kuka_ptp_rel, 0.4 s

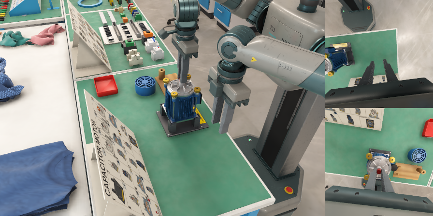R joints 118 15 -103 100 116 -81 80, 539 2 1044, 0 0 -100, 0 -100 0, 17. L joints 123 51 -107 110 112 -92 58, 538 292 1069, 1 0 -100, -3 100 0, 34. Torso joints 636. Base. Camera 878 769 1621, -24 -71 -66, -95 32 0

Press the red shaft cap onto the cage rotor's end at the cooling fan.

R: PTP_REL {A1 -0.20, A2 -0.07, A3 0.00, A4 -0.22, A5 -0.24, A6 -0.03, A7 -0.08}
R: GRIP(0.2)
L: PTP_REL {A1 -0.10, A2 -0.09, A3 -0.03, A4 -0.26, A5 -0.01, A6 -0.01, A7 -0.17}
